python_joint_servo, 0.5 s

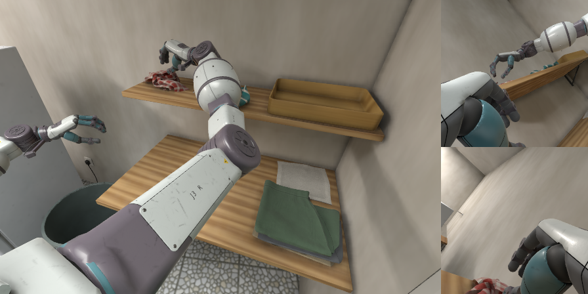R joints 96 11 -50 55 110 -41 -51, 974 149 1274, 31 66 -68, 29 62 73, 26, tips 22 35 153, 30 81 155, 6 82 155. L joints 23 51 0 101 -48 37 104, 700 354 1026, 58 -58 -58, -41 41 -82, 37, tips 21 -29 153, 30 -87 155, 6 -87 155. Torso joints 502. Base. Camera 148 -381 1504, 78 26 -57, 33 -94 2
right.servo_j([1.669, 0.197, -0.877, 0.953, 1.921, -0.718, -0.891])
right.gripper.move(0.026)
right.move_thumb(0.022, 0.035, 0.153)
right.move_index(0.030, 0.081, 0.155)
right.move_middle(0.006, 0.082, 0.155)
left.servo_j([0.398, 0.887, -0.003, 1.762, -0.844, 0.645, 1.809])
left.gripper.move(0.037)
left.move_thumb(0.021, -0.029, 0.153)
left.move_index(0.030, -0.087, 0.155)
left.move_middle(0.006, -0.087, 0.155)
torso.move(0.502)
base.move(0.000, 0.000, 0.000)

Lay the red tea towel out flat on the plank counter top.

right.servo_j([1.712, 0.144, -0.851, 0.818, 1.965, -0.835, -0.978])
right.gripper.move(0.025)
right.move_middle(0.006, 0.081, 0.155)
left.move_middle(0.006, -0.086, 0.155)
